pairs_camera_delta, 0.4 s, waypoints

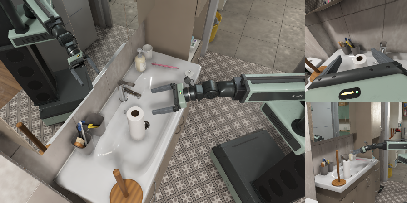R 8 -1 1065, -95 20 23, -3 -82 57, 110. Camera 1953, -1 -57 -82

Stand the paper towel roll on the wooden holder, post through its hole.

position x=+1 y=+58 z=+82
